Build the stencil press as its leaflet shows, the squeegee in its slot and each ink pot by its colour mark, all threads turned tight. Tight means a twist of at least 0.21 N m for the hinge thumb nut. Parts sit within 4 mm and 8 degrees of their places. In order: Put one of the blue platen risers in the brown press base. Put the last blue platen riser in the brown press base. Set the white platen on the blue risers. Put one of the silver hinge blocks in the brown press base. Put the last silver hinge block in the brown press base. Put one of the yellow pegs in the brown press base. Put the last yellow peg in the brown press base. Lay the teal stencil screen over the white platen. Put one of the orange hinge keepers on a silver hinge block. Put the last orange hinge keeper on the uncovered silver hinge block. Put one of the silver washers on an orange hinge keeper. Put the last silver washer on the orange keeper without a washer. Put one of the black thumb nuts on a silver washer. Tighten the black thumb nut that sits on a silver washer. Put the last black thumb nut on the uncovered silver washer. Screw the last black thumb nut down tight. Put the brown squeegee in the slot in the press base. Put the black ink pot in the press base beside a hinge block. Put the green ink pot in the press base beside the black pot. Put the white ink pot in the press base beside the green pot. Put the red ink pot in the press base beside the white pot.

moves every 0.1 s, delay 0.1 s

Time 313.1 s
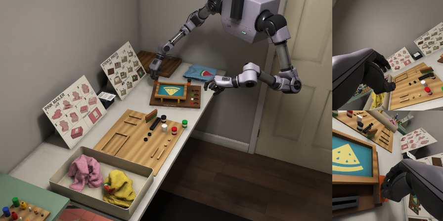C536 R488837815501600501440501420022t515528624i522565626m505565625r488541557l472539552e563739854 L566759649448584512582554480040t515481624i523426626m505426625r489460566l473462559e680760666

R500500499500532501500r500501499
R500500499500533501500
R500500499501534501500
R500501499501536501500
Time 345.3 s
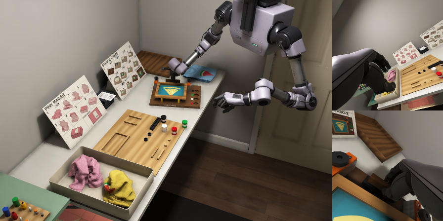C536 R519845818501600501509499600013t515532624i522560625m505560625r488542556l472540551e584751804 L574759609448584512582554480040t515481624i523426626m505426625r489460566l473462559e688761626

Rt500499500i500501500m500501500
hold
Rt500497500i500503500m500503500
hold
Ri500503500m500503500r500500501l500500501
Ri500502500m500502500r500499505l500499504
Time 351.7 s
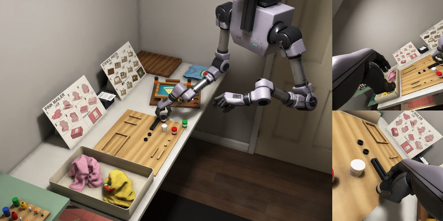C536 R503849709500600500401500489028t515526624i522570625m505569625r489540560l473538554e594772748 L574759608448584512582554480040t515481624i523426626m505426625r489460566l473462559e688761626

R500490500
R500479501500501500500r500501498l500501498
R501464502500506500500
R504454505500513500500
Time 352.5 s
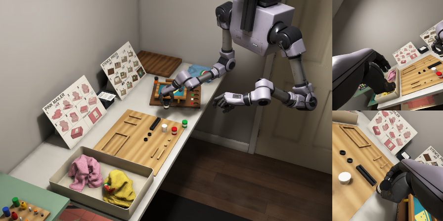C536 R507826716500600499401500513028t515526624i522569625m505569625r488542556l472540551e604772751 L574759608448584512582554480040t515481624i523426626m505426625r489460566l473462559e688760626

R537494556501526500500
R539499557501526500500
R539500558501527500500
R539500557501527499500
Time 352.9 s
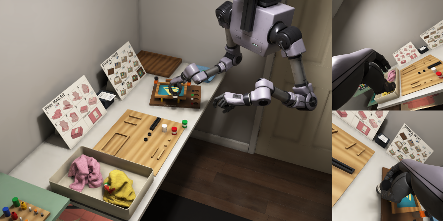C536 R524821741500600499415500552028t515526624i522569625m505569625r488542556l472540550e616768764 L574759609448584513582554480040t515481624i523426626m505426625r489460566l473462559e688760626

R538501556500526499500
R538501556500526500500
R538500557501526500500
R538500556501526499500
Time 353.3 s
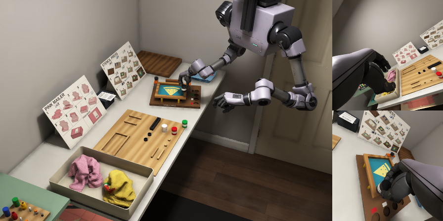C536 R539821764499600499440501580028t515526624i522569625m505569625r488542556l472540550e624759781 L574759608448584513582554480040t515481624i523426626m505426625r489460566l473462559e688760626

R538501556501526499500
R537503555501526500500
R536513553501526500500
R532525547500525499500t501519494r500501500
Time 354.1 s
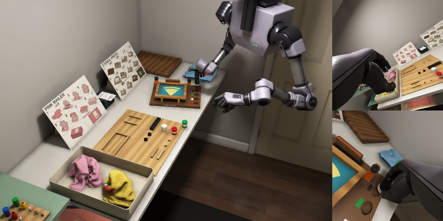C536 R563838799500600500505500600028t514526624i522569625m505569625r488543556l472540550e624743805 L574759608448584512582554480040t515481624i523426626m505426625r489460566l473462559e688761626

R501517500
hold
R500500501
hold
R500500500
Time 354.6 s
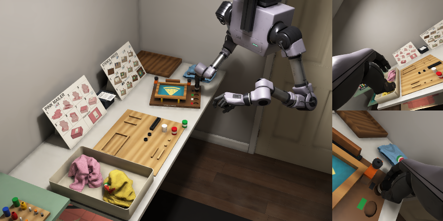C536 R564844800500600500510500600028t514526624i522569625m505569625r488543556l472540550e622748800 L574759609448584512582554480040t515481624i523426626m505426625r489460566l473462559e688761626

R500501499501500501500
R500503499
R500504499501500501500
R499505500
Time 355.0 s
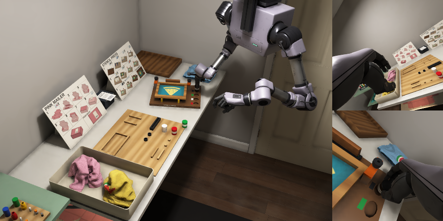C536 R564845799499600500510500600028t514526624i522569625m505569625r488543556l472540550e622749800 L574759608448584512582554480040t515481624i523426626m505426625r489460566l473462559e688761626

R499506500
R500506500
R500506500
R500506500t503519495i499489497m500491498
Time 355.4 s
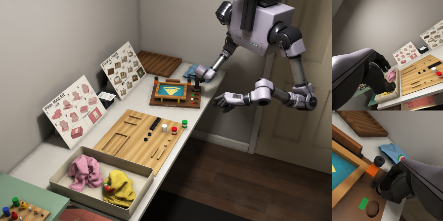C536 R563847799498600501510499600028t514526624i522569625m505569625r488543556l472540550e622750798 L574759608448584512582554480040t515481624i523426626m505426625r489460566l473462559e688761626

R500505500
hold
hold
Rt503518495i499491497m500492497
Rt501508498i500496499m500497499
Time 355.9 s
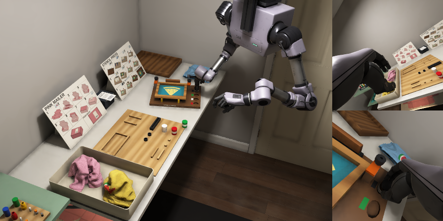C536 R563849799498600501510499600028t514525624i522569625m505568625r488543556l472540550e622751797 L574759608448584512582554480040t515481624i523426626m505426625r489460566l473462559e688761626

Rt499500500i500501500m500501500
Rt500499500
Ri500501500m500501500
Rt500499500m500501500
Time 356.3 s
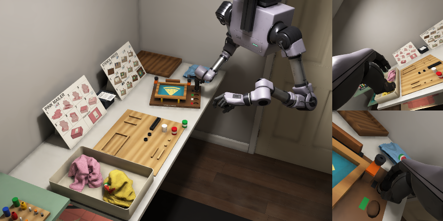C536 R563849799498600501510499600031t514524624i523570625m505570625r488543556l472540550e622751797 L574759609448584512582554480040t515481624i523426626m505426625r489460566l473462559e688761626

Rt500499500i500502500m500502500
Rt500495500i500505500m500506500r500499502l500499501
Rt500495500m500505500r500499505l500499504
Rr500499505l500499504
Rr500499505l500499505
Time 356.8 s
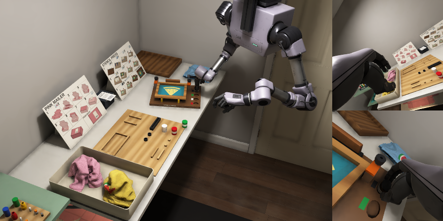C536 R563849799498600501510499600040t514520624i523575625m505575625r488542558l472539552e622751797 L574759608448584512582554480040t515481624i523426626m505426625r489460566l473462559e688761626

Rt501499500r500499505l500499504
Rr500498504l500499504
Rr500499503l500499503
hold
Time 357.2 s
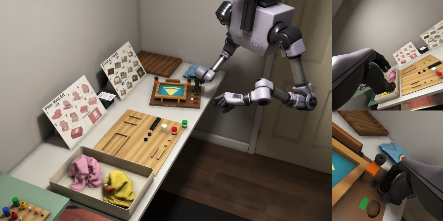C536 R563849799498600501510499600043t515518624i523576625m505576625r489541565l473538558e622751797 L574759608448584512582554480040t515481624i523426626m505426625r489460566l473462559e688761626

hold
R500491500
R500479500500499500500t500499500i500501500m500501500
R499472499500490500500t500498500i500502500m500502500
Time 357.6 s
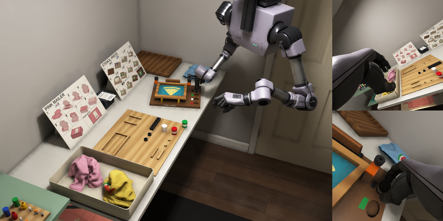C536 R563848799498600501510499600043t515518624i523576625m505576625r489540566l473538559e622751797 L574759608448584512582554480040t515481624i523426626m505426625r489460566l473462559e688761626

R499472498500479500500
R499473493500471500500
R498474488500467500500
R495479481500466500500
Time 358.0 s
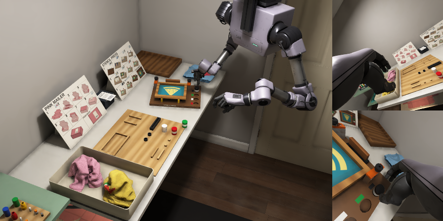C536 R563835797498600501479499598047t515516624i523578625m505578625r489540566l473538559e628743803 L574759609448584512582554480040t515481624i523426626m505426625r489460566l473462559e688760626

R493484476500466500500
R492490471500466500500
R492495468499466500500
R492499466499466500500
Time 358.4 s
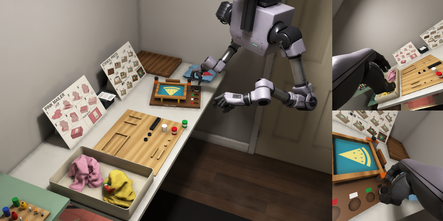C536 R560829789499600501440499580047t515516624i523578625m505578625r489540566l473538559e635737803 L574759608448584512582554480040t515481624i523426626m505426625r489460566l473462559e688761626

R491500465499465500500
R490501465499466501500
R490501464499465500500
R490501463499466500500
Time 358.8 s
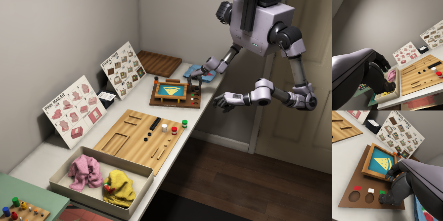C536 R557829773499600500407499537047t515516624i523578625m505578625r489540566l473538559e638737801 L574759609448584512582554480040t515481624i523426626m505426625r489460566l473462559e688761626

R489500461499466500500
R489500460499466500500
R488500457499466500500
R488500455499466500500
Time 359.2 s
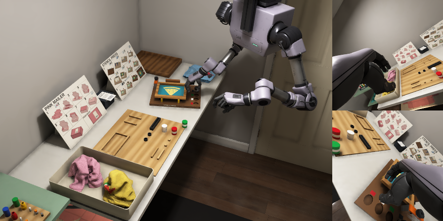C536 R553829757500600500401500489047t515516624i523578625m505578625r489540566l473538559e638741798 L574759609448584512582554480040t515481624i523426626m505426625r489460566l473462559e688761626

R487500454500466500500
R486500451500465500500
R486500448499465499500
R485500443499465499500
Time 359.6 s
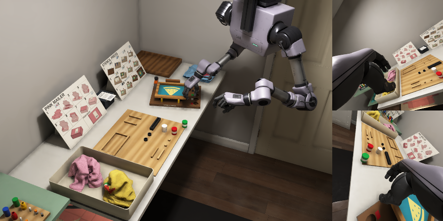C536 R547829738499600500417500444047t515516624i523578625m505578625r489540566l473538559e634750790 L574759609448584512582554480040t515481624i523426626m505426625r489460566l473462559e688761626

R485500441499466499500
R484500436499466499500
R483502434500467499500
R485512441500471499500
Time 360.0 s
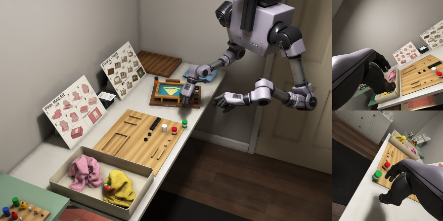C536 R541829714499600500452500412047t515516624i523578625m505578625r489540566l473538559e622762776 L574759609448584512582554480040t515481624i523426626m505426625r489460566l473462559e688761626

R487526452499475499500
R493533472499483499500
R497531487500489499500
R500520496500494499500
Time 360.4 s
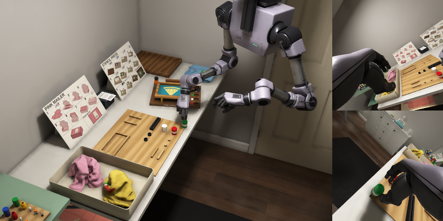C536 R537839697500600500482500402047t515516624i523578625m505578625r489540566l473538559e609770758 L574759608448584512582554480040t515481624i523426626m505426625r489460566l473462559e688761626

R500509500
hold
R500500500
hold
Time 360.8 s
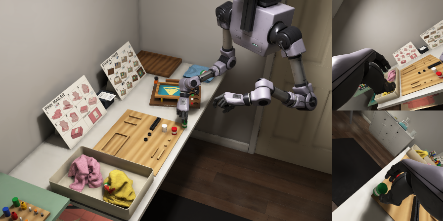C536 R537843697500600500485500401047t515516624i523578625m505578625r489540566l473538559e606771757 L574759609448584512582554480040t515481624i523426626m505426625r489460566l473462559e688761626

R500504500
R500509501
R500511501
R500511500
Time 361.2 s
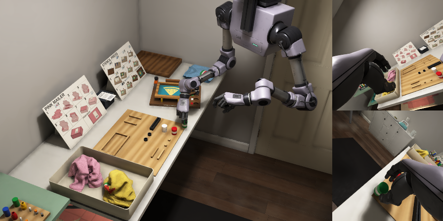C536 R537845697500600500485500401047t515516624i523578625m505578625r489540566l473538559e605771757 L574759608448584512582554480040t515481624i523426626m505426625r489460566l473462559e688761626

R500510500499500501500
R500508500
R501505501500500500500
R500502500
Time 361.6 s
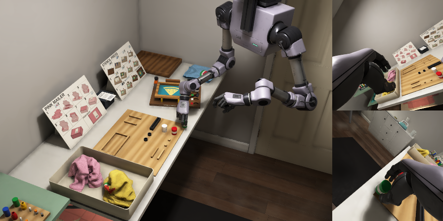C536 R537849697500600499485499401047t515516624i523578625m505578625r489540566l473538559e604771757 L574759609448584512582554480040t515481624i523426626m505426625r489460566l473462559e688761626

hold
Rt500501500m500499500
Rt500504500i500496500m500496500
Rt500508500i499493500m500492500
Rt500510500i499490500m500490500
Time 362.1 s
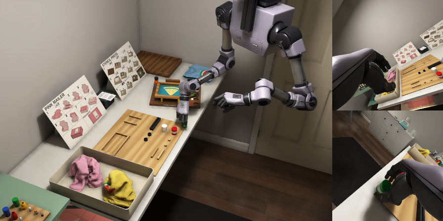C536 R537849697500600499485499401042t515518624i523576625m505575625r489540566l473538559e604771756 L574759608448584512582554480040t515481624i523426626m505426625r489460566l473462559e688761626

Rt500510500i499490500m500495500
Rt500499500i500496500m500495500
Rt500504499i500499499m500497499
Rt501513496i500496498m500494497r500500497l500500498
Rt502522494i499492498m500492496
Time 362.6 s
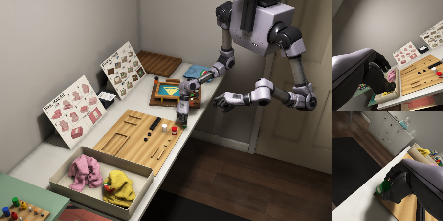C536 R537849697500600499485499401031t515522624i522569626m505568626r489540566l473538559e604771756 L574759608448584512582554480040t515481624i523426626m505426625r489460566l473462559e688761626

Rr500500497l500500497
Ri499490498m500490497r500500497
Rm500489497l500500498
Rr500500497l500500498
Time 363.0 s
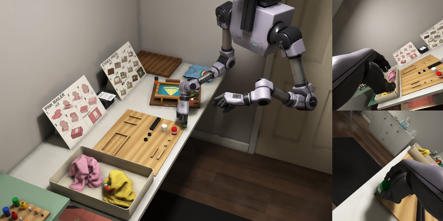C536 R537849697500600500485500401028t515525624i522569625m505568625r489540562l473538556e604771756 L574759608448584512582554480040t515481624i523426626m505426625r489460566l473462559e688761626

Rr500501497l500500498
R500493500500499500500
R500483500500498500500r500501497l500501498
R501469504500492500500
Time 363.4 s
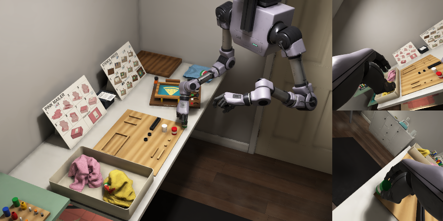C536 R537848697500600499486499401028t515525624i522569625m505568625r488541558l473538554e604771757 L574759608448584512582554480040t515481624i523426626m505426625r489460566l473462559e688761626

R503458511500484500500
R507459528500477500500r500501499l500501498
R513468545500474499500
R517482558500472499500
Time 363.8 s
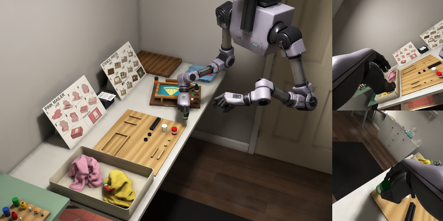C536 R538835700499600499501499400028t515525624i522569625m505568625r488542556l473539553e603770765 L574759608448584512582554480040t515481624i523426626m505426625r489460566l473462559e688760626

R518492563500471499500
R519498567500470499500
R518500566500471499500
R519501567500471499500
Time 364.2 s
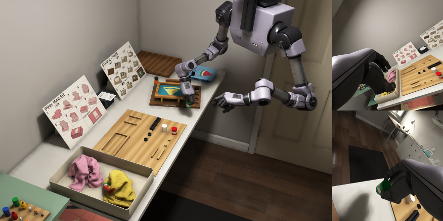C536 R545829723499600500539500408028t515525624i522569625m505568625r488543556l472539551e595760793 L574759609448584513582554480040t515481624i523426626m505426625r489460566l473462559e688760626

R519501568500471499500
R519500566500472499500
R518500565500472499500
R518502566501471500500
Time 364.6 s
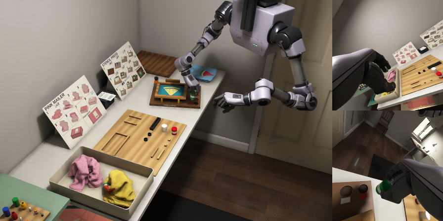C536 R553829754500600499576500435028t515525624i522569625m505568625r488543556l472539551e585742814 L574759608448584513582554480040t515481624i523426626m505426625r489460566l473462559e688760626

R518504566501471500500
R516515556501473500500
R511529541500476500500
R508535522500482499500
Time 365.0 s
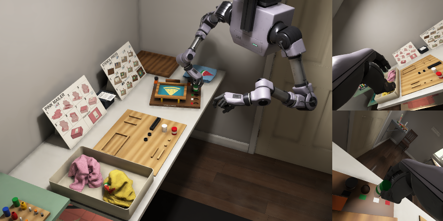C536 R560831780499600500595501470028t515525624i522569625m505568625r488543556l472539551e582730822 L574759609448584513582554480040t515481624i523426626m505426625r489460566l473462559e688760626

R504532509501488499500
R500521501501494500500
hold
hold
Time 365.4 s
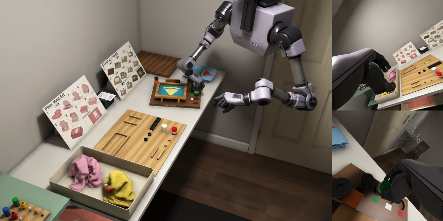C536 R562844786501600499599499489028t515525624i522569625m505568625r488543556l472539551e591743813 L574759608448584512582554480040t515481624i523426626m505426625r489460566l473462559e688761626

R500500499
R500500499501500500500
R500500499
hold
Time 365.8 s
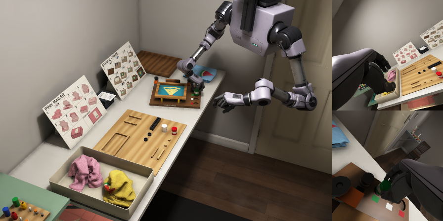C536 R562844786500600500599500490028t515525624i522569625m505568625r488543556l472539551e591744812 L574759608448584512582554480040t515481624i523426626m505426625r489460566l473462559e688761626

R500502499
R500504500499500499500
R500505500
R500506500
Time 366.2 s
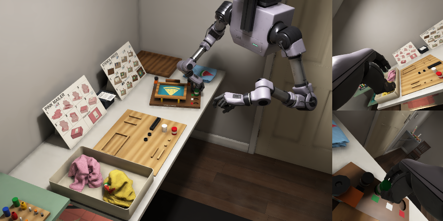C536 R562845786501600500599499490028t515525624i522569625m505568625r488543556l472539551e591745811 L574759608448584512582554480040t515481624i523426626m505426625r489460566l473462559e688761626

R501506499
R500506500
R500506500
R500506500
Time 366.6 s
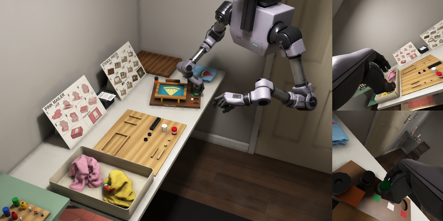C536 R562847786501600499599499490028t515525624i522569625m505568625r488543556l472539551e592747809 L574759609448584512582554480040t515481624i523426626m505426625r489460566l473462559e688761626

R500505500
hold
R500500500
hold
hold
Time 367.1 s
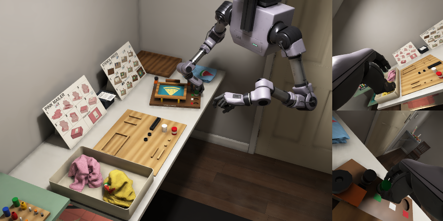C536 R562849786501600499599499490028t515525624i522569625m505568625r488543556l472540551e592749808 L574759609448584512582554480040t515481624i523426626m505426625r489460566l473462559e688761626

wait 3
Rt501518496i499491498m500491497l500501500
Rt500508498i500496499m500496498
Rt500499500i500501500m500500501l500499500
Rm500501500l500499500
Ri500501500
Rt500499500i500501500m500501499
Rt500498500i500502500m500502500
Rt500495500i500505500m500506500r500499502l500500501
Rt500495500m500506500r500499505l500499504
Rt500497500r500499505l500499505
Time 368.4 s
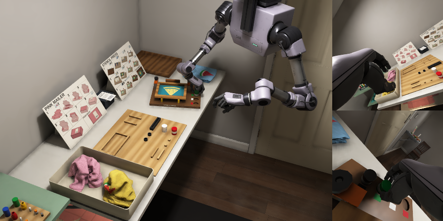C536 R562849786501600499599499490036t515521624i523573625m505572626r488542556l472539551e592749808 L574759608448584512582554480040t515481624i523426626m505426625r489460566l473462559e688761626

Rm500501500r500499506l500499505
Rr500499505l500499504
Rr500499504l500500503
Rl500500502
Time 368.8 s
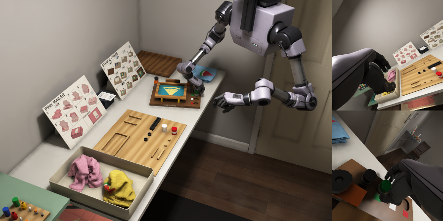C536 R562849786501600499599499490043t515518624i523575625m505576625r489541564l473538557e592749808 L574759608448584512582554480040t515481624i523426626m505426625r489460566l473462559e688761626

hold
Rr500500501
R500491500
R499479500500501500500t500499501i500501500m500501500
R494470492500505500500t500498501i500502500m500502500
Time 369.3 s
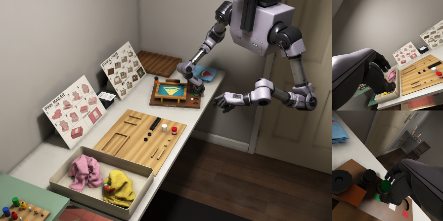C536 R562848786501600499599499490043t515518624i523575625m505576626r489540566l473538559e592748809 L574759608448584512582554480040t515481624i523426626m505426625r489460566l473462559e688761626

R487469478500510500500t500498500i500502500
R478478461500514500500
R471490450500516500500
R467498443500517500500
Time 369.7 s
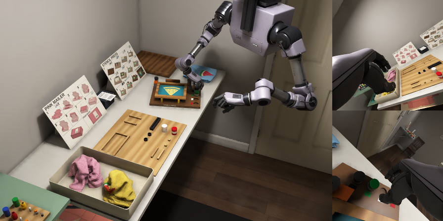C536 R557837778501600500597499478047t515516624i523577625m505578626r489540566l473538559e586741814 L574759609448584512582554480040t515481624i523426626m505426625r489460566l473462559e688761626

R467500443500517500500
R467501443500517500500
R465500441500517500500
R466500442500517500500
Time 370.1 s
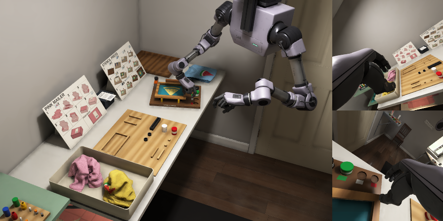C536 R544836754501600500589499455047t515516624i523577625m505578626r489540566l473538559e582755799 L574759609448584512582554480040t515481624i523426626m505426625r489460566l473462559e688761626

R466500443500517501500
R467500444500516501500
R467500443500516501500
R467500442500517501500
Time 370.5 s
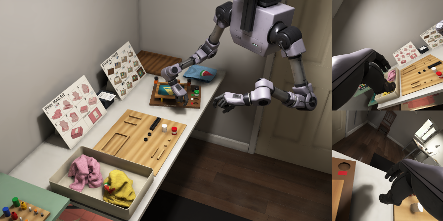C536 R530836730501600500576499435047t515516624i523577625m505578626r489540566l473538559e576765779 L574759609448584512582554480040t515481624i523426626m505426625r489460566l473462559e688761626

R467499443500517501500
R467499443500517501500
R465499442500517501500
R469502447500515501500
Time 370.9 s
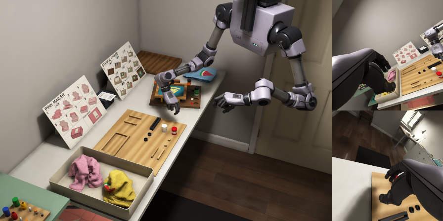C536 R516836706501600500557500418047t515516624i523577625m505578626r489540566l473538559e569768757 L574759609448584512582554480040t515481624i523426626m505426625r489460566l473462559e688761626

R472505453500514501500
R481512467500511501500
R490519484500508501500
R498518496
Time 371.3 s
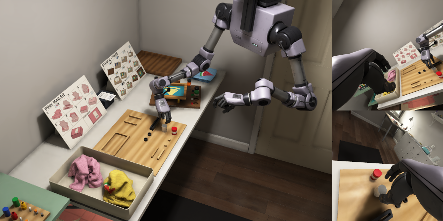C536 R505838686501600500540500408047t515516624i523577625m505578626r489540566l473538559e561766739 L574759608448584512582554480040t515481624i523426626m505426625r489460566l473462559e688761626

R500509500500502501500
hold
hold
R500505501
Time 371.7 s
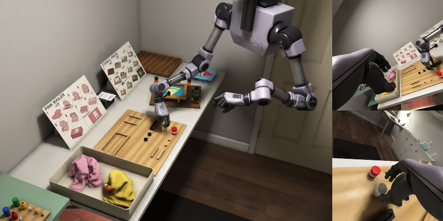C536 R504843685500600500536500407047t515516624i523577625m505578626r489540566l473538559e560765737 L574759608448584512582554480040t515481624i523426626m505426625r489460566l473462559e688761626

R500510501
R500513501
R500512500
R500509500
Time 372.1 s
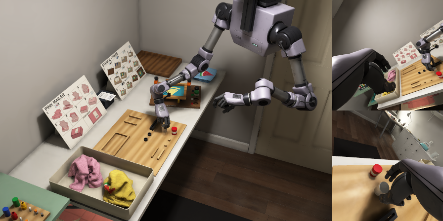C536 R504846685500600500536500407047t515516624i523577625m505578626r489540566l473538559e559764736 L574759608448584512582554480040t515481624i523426626m505426625r489460566l473462559e688761626

R500507500
hold
R500502500
hold
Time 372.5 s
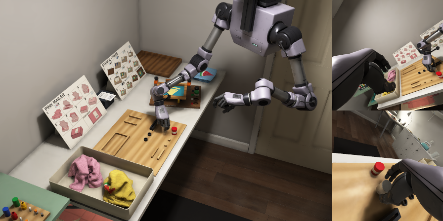C536 R504849685500600500536500407047t515516624i523577625m505578626r489540566l473538559e557763735 L574759608448584512582554480040t515481624i523426626m505426625r489460566l473462559e688761626

Rt500504500i500497500m500496500
Rt500507500i499493500m500493500
Rt500510500i499490500m500490500
Rt500511500i499490500m500494500
